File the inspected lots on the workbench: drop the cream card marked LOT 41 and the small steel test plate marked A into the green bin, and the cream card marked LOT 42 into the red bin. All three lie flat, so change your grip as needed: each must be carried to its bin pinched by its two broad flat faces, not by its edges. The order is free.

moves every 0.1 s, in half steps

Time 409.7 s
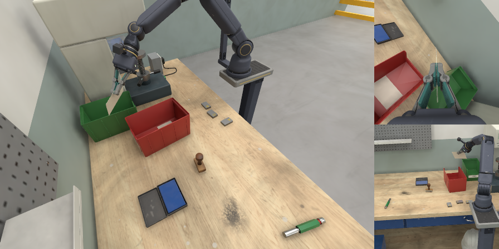C545 R428584382460564434409464520000e513525454

R407504543510532488500
R411512545509534486500
R421526543509534486500
R431542541509532486500
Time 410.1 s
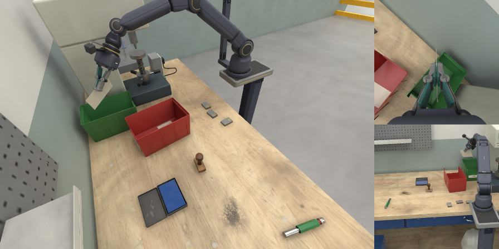C545 R409586391454573450413472539000e506535445

R447564539511530485500
R460580537511530485500
R474592532511528485500
R484596530511524485500
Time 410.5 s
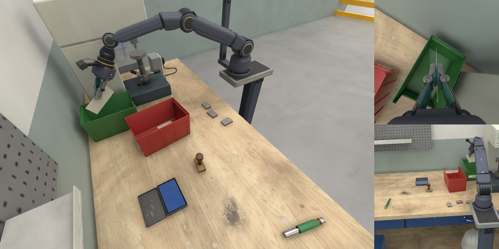C545 R400602399454582467420478556000e498549439

R489588525510520488500
R492574522508518490500
R493556518507514493500
R494540511505510495500
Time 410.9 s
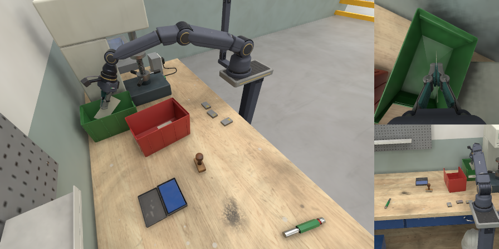C545 R398619404457587478427480565000e494559437

R497520505
hold
hold
R500500500500500500524
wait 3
